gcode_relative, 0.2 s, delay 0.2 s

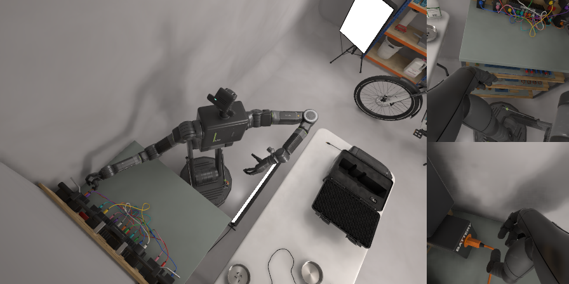R 91 -865 58, 44 -37 -82, -80 -58 -17, 10, tips 18 29 106, 18 65 107, 6 43 74, -10 40 66, -21 39 60. L 235 133 258, -63 -41 -66, -71 65 27, 96, tips 15 12 123, 21 -106 124, 4 -106 125, -13 -107 122, -28 -104 102. Base. Camera 755 -456 1720, -43 24 -87, 28 95 13

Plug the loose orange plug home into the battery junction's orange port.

T1 G91 G1 X-6.4 Y12.8 Z15.0 A0.0 B0.0 C0.0 S19.5
T1 M100 (thumb) -0.9 -8.0 -0.2
T1 M100 (index) -0.1 7.3 0.2
